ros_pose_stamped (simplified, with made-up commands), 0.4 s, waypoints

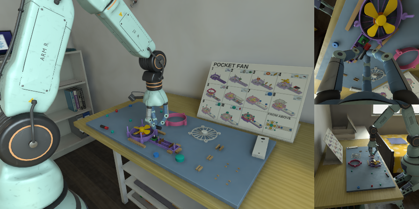R 380 -21 87, 0 1 -100, 99 11 0, 7, tips 0 -19 147, 6 5 146, -6 5 146. Base. Camera -111 -498 441, 67 64 -37, 67 -74 -6
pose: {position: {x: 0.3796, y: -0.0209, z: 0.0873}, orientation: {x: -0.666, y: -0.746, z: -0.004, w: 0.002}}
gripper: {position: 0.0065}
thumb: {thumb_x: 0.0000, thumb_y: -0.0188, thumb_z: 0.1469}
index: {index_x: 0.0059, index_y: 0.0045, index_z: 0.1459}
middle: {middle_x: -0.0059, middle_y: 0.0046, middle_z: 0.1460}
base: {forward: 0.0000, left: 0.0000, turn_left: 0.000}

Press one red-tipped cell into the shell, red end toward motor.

pose: {position: {x: 0.3800, y: -0.0793, z: 0.0577}, orientation: {x: -0.710, y: -0.704, z: -0.002, w: -0.002}}
gripper: {position: 0.0005}
thumb: {thumb_x: 0.0000, thumb_y: -0.0086, thumb_z: 0.1423}
index: {index_x: -0.0038, index_y: -0.0021, index_z: 0.1392}
middle: {middle_x: 0.0039, middle_y: -0.0025, middle_z: 0.1390}
base: {forward: 0.0001, left: 0.0000, turn_left: 0.000}
